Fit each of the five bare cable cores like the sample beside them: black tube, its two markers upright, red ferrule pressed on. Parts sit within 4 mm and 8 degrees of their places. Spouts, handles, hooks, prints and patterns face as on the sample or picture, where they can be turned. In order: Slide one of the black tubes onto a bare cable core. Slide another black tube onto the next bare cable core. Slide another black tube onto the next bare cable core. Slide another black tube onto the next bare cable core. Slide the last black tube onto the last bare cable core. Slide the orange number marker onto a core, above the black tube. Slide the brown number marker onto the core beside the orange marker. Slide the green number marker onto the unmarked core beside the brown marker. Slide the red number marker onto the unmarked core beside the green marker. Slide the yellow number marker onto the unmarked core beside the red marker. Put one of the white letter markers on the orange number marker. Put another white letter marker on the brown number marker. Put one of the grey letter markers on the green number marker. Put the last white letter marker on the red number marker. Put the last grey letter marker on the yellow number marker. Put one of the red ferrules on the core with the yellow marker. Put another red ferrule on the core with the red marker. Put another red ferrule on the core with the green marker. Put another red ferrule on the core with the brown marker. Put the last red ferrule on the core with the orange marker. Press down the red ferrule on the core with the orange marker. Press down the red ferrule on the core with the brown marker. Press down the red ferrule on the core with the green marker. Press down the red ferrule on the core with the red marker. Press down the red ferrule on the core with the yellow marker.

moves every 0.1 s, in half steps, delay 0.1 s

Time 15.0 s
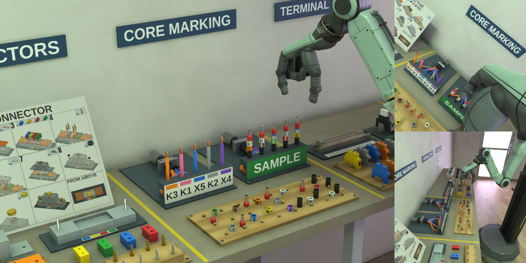C522 R556630636496600497432500573045t520510649i520595650m508552590r486548580e629634580

R508596471496498505500t500511500i500489500
R506596475496498505500t500510500i501490500
R506596480496498505500t500510500i500495500
R505596482494498506500t500510500i500496500
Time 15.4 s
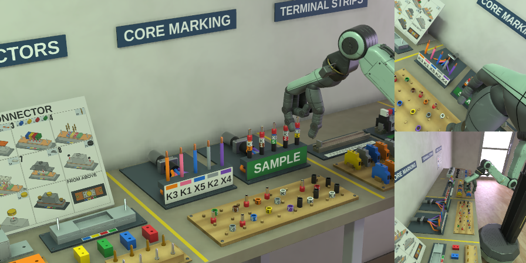C522 R558651629494600494431500572025t520523649i520582650m508552590r486548580e644636567

R505588485t500500499
R504572491498500504500t500503499i501493499m500500498r500500498
R501554494t500501500i500499500m500500499r501500500
R501534497t500503500m500500501r500500501
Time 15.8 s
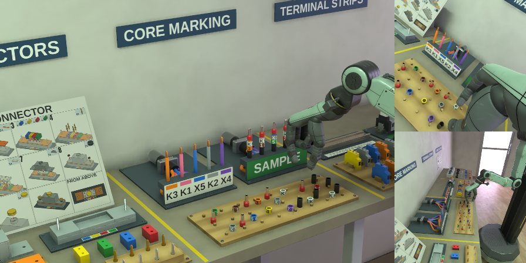C522 R559671626491599490430501572015t520529648i521576650m508552589r486548579e653636559

R500518500t500503500m500500501r500500501
Rt500501500i500499500
Rt500504500i500495499m500500498r500500498
Rt500501500i500501500m500501500r500501500
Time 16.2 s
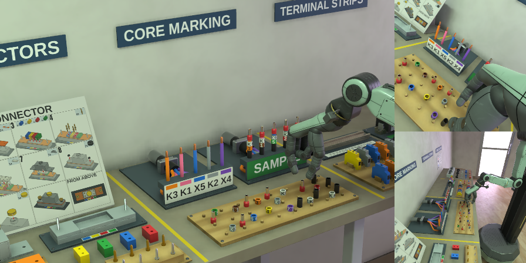C522 R559675626490599490430500572013t520532648i521577650m508552590r487548580e654636559

Rt500502500i500499500m500501500r500501500
R500504500i500503500m500500501r500500501
R500514500
R498532501
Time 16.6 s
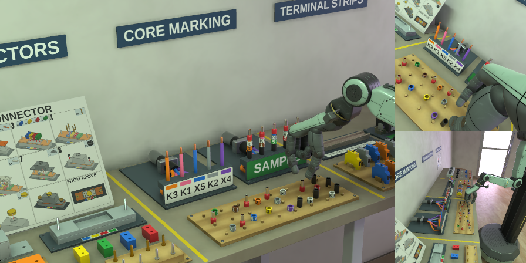C522 R559675626490599490430500572011t520534648i521576650m508553589r487549580e654636559

R498552501
R498562501
R498562501
R500552500
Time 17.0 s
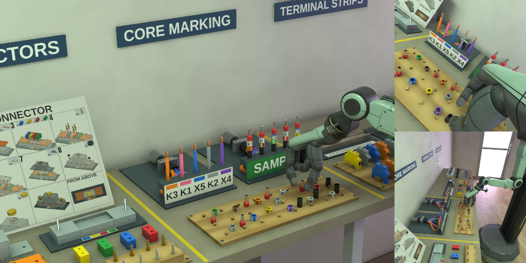C522 R558686626490599490430500572011t520534648i521577650m508553590r487548580e654636558

R500534500
R500518500
hold
hold
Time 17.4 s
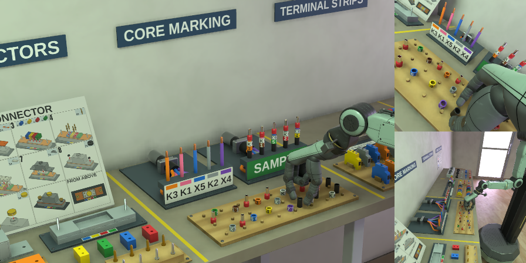C522 R558694626490599490430500572011t520534648i521577650m508553590r487548580e654636558

hold
R500502500t500503500i500499500
Rt500504500i500497500
hold
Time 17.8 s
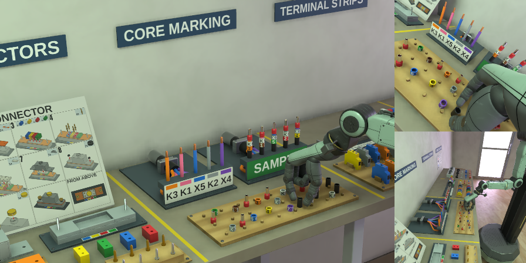C522 R558694626490599490430500572010t520536648i521577650m508553590r487548580e655636558

Rt499504500i500497500
R502500499i500497500
R502498499t499503500i500497500
R500490500t500503500i500497500
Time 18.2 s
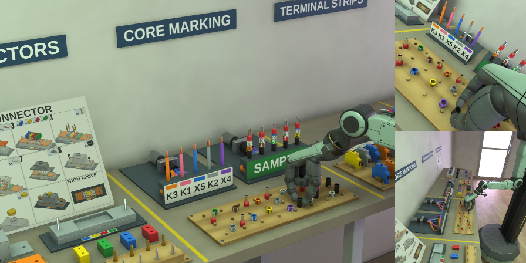C522 R559694626490599490430500572003t519540648i521573650m508552590r487548580e655636558

R498476501t500504500i500497500
R496454500t501500500i500501500
R491434501500498500500t501503499i501496499m500500499r500500499
R474420504500494500500t501507498i501492498m500499496r500500496
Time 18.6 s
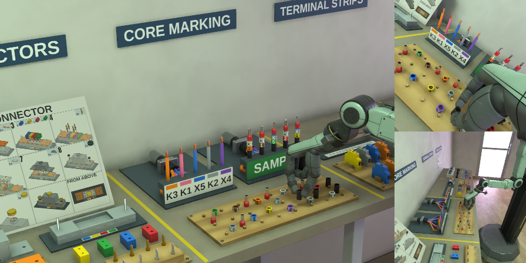C522 R558687626490599490430500572002t519541649i521572650m508552590r487548580e655636558

R453414508500490500500t500509497i501491497
R434418511499488498500m500500496r500500496
R419430514499486498500t501510497i501491497m500500496r500500497
R408442516498486501500m500500496r500500497
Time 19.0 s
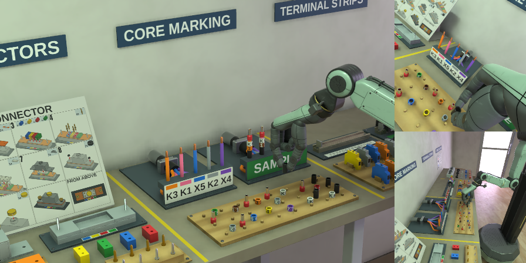C522 R547669628491599490425500566000t519542648i521570649m508552585r487549575e646636565

R402452517498486501500m500500496r500500497
R399462516500488500500m500500496r500501497
R397470517500488500500
R395476517501486502500m500500496r500501497
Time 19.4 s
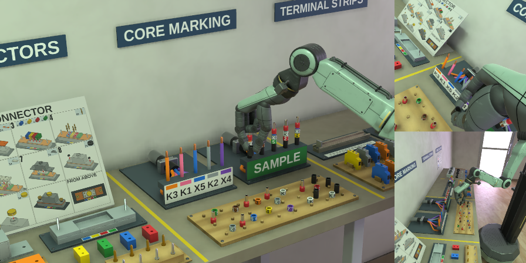C522 R525659631493599489419501558000t519542648i521570650m508552580r487549571e626634578

R394482520501488502500
R393488518499488503500m500501497r500501497
R393492518499488503500
R397500517501488502500
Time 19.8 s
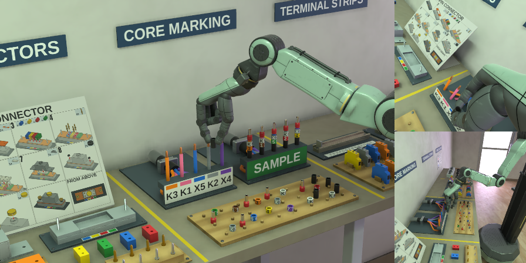C522 R501655635494599487413501550000t519543648i521570650m508553576r487550568e607626589

R404504516501488502500t502509498m500501499r500501499
R413508515501492502500
R423510513502496503500
R444510509502498503500
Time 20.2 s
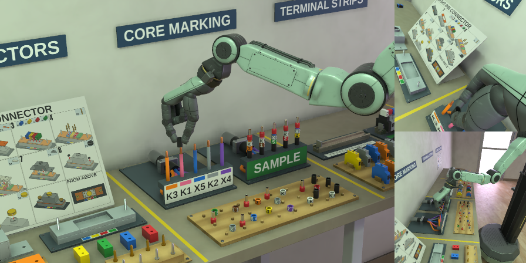C522 R480656638495599487410501543001t519543648i521570650m508554575r487551567e589613596

R468508506
R488506503
hold
R501502502
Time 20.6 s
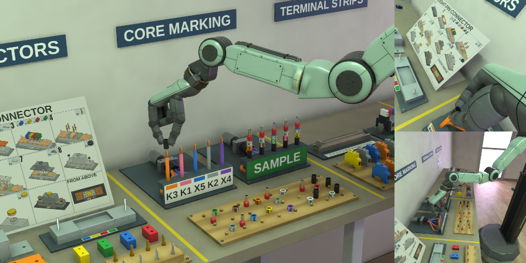C522 R474658639495599488409500542001t519543648i521570650m508554575r487551567e582607599

hold
hold
R500506500
R498516501
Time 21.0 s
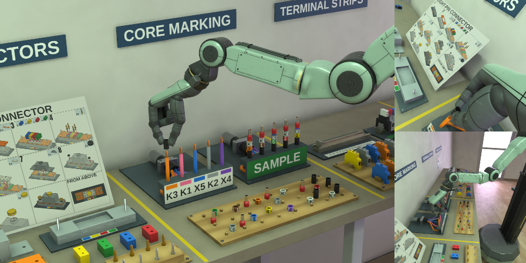C522 R474658640494599488409500542001t519543648i521570650m508554575r487551567e583607598

R498530501
R500542500
R500554500
R500560500
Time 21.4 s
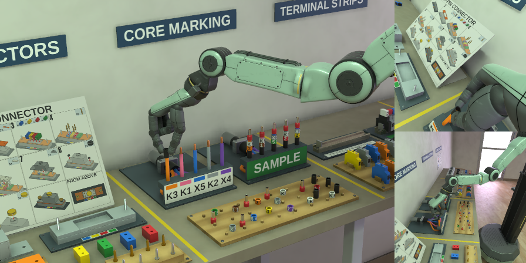C522 R474666640494599488409500542001t519542648i521570650m508554575r487551567e582607599

R501560502
R501556502t503510497i501493498
R500542500
R500524500
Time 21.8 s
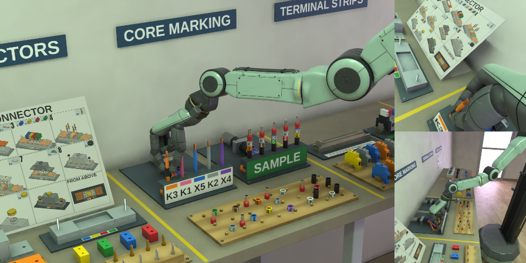C522 R474678640495599487409500542001t519542649i521570650m508554575r487551567e581606599

R500510500
hold
hold
Rt501508498i501493498
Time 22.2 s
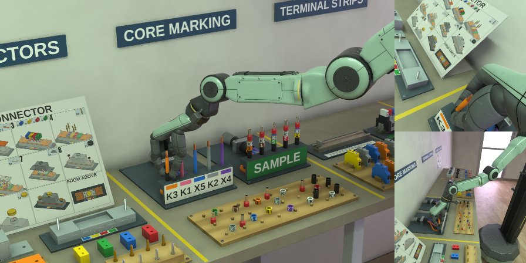C522 R474680640494599488409500542001t520542648i521570650m508554575r487551567e581605599

R498502501t501503499i501497499
Rt500499500i500501500
R500500500
R500492500
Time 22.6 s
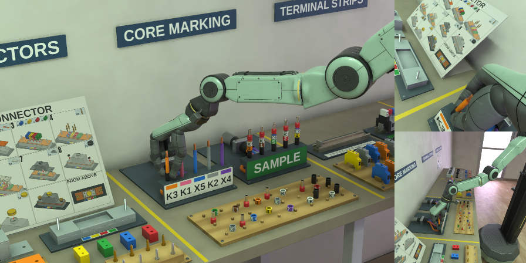C522 R474681640494599488409500542003t519541649i522571650m508554575r487551567e581605600

R500478500t501500500i499501500
R500456500t500498500i499503500
R502438499t500494500i499506500m500500502r500499502
R502426499t500493499m500499506r500499506
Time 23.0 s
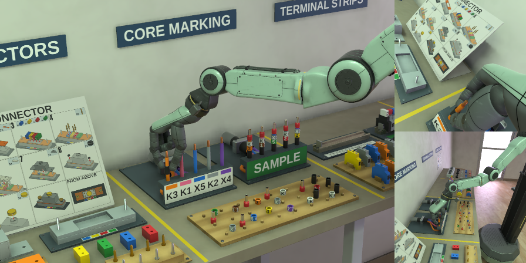C522 R474674640494599488409500542005t520539649i521573650m508554575r487551567e582606599

R507424500t500496500m500496507r500499508
R533440500m500500506r500499507
R563464498497498499500m500500503r500499506
R586484498m500500503r500498505
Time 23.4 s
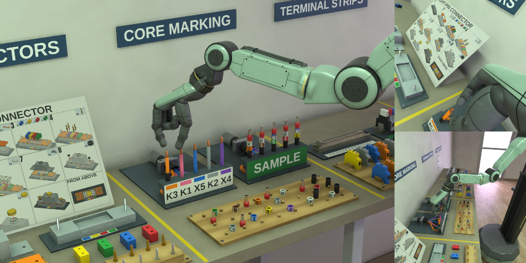C522 R479659640494599488409499542012t519534649i520578650m508552583r487550576e586610598

R600494498499498498500m500500503r500499503
R608506498
R608512498499498498500m500500503
R608518498499496498500m499500503
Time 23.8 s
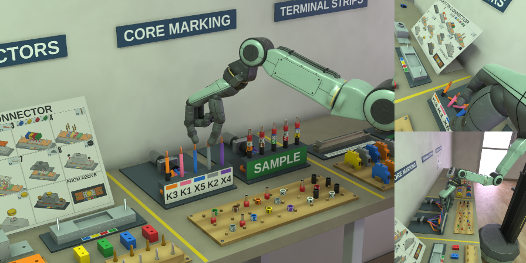C522 R500658639493599488409499542012t519534649i520578650m508552586r487548579e601622593

R606520499
R605524498m500501502
R605526498499498498500
R603530499
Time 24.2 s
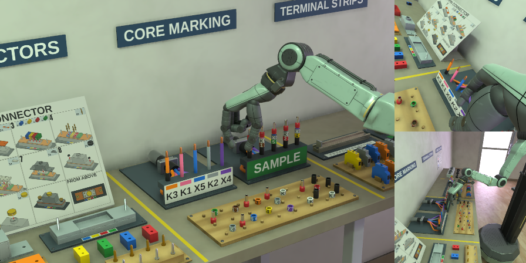C522 R524662639494599488408499540012t519534649i521578650m508552588r487548579e619630587

R602532497499498498500m500500501
R602536497
R600540498499498498500
R599544499499496498500
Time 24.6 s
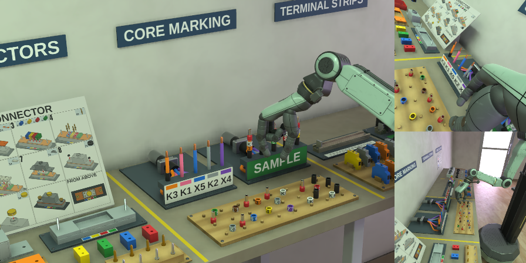C522 R546669638494599488408499539012t519534649i520578650m508552589r487548579e634635578

R594550500
R584560499
R572568497
R544568498
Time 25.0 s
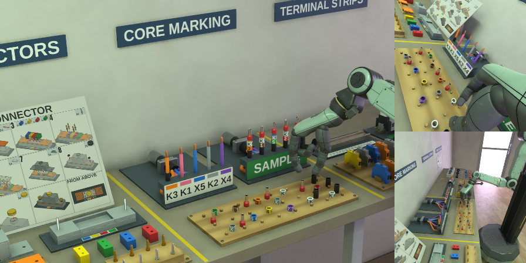C522 R566681638494599487407499538012t519534649i520578650m508552590r487548579e644636568

R519564500
R506548501
R501528502
R500510500
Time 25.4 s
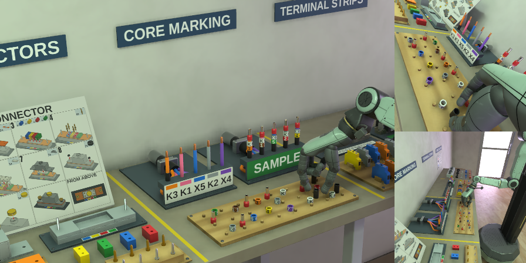C522 R570693638494599487407500538012t519534649i520578650m508552590r487548579e646636564

hold
R500500500
hold
Rt500502500i500499500
R500500500t500505500i500496500
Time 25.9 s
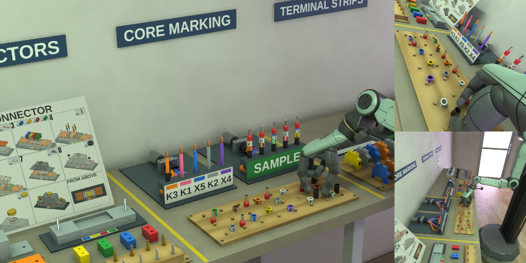C522 R570694638495599487407500538012t519534649i520578650m508552590r487548579e646636564

R502502499t500505500
Rt500505500i501496500
Rt500505500i501496500
Rt500505500i501496500
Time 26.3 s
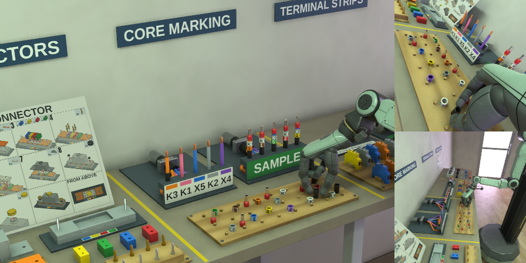C522 R570694638495599487407500538005t520539649i521574650m508552590r487548579e647636564

R498498501t500504500i500496500
R500488500t500502499i500498499
R499476498t500505498i500495498m500500498r500500499
R497454499t501509497i502491497m500499496r500500496
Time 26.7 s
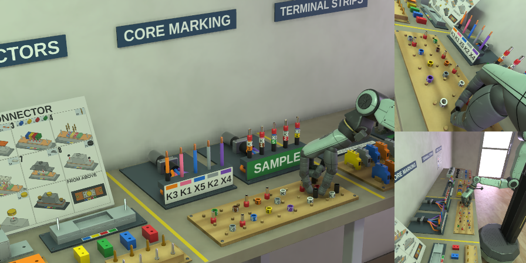C522 R570693638494599487407500538001t520542649i521572650m508552590r487548579e647636564

R489432502t501510497
R471418502m500500496r500500496
R450412503499498498500i501491497m500500496r500500497
R430420506m500500496r500500497
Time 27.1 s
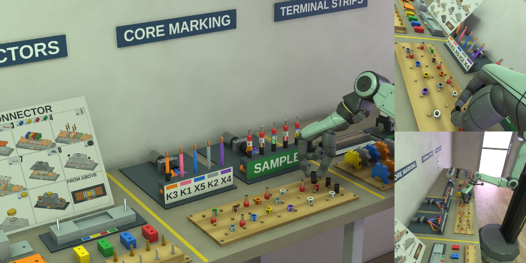C522 R567680638494599488407499538000t520543648i522571650m508552585r487548575e645636566

R415432508m500500496r500501497
R405444508
R399454509m500500496r500501497
R397462509
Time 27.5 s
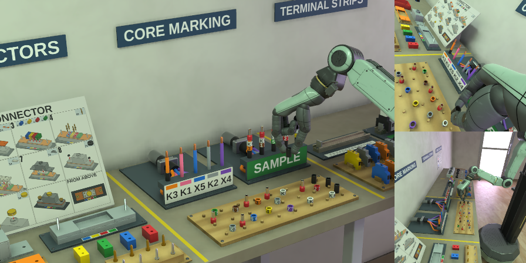C522 R549664640495599487407501537000t520543648i522571650m508552581r487549572e635635578

R394470508m500501497r500501497
R392478509
R390482510
R390488510m500501498r500501499
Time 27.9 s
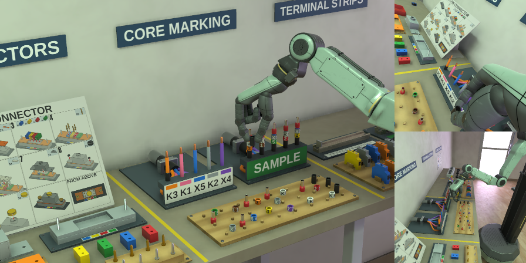C522 R526657642496599487407501537000t520543648i522571650m508553577r487550568e619630589

R390494510
R392500509
R395504510
R407510509
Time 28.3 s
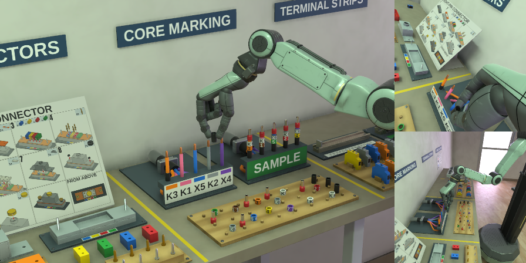C522 R502655643496599486407501537000t520543648i522571650m508554575r487551568e602621597

R423512509
R448510507
R472508504
R489506502
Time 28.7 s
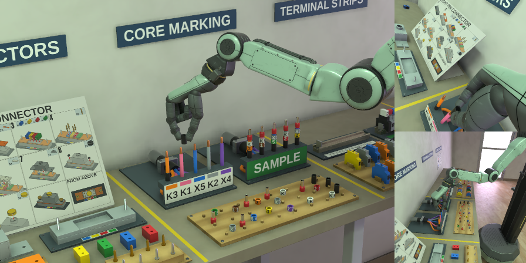C522 R484657645496599486407501537000t520543648i522571650m508554575r487551567e589611601

hold
hold
hold
hold
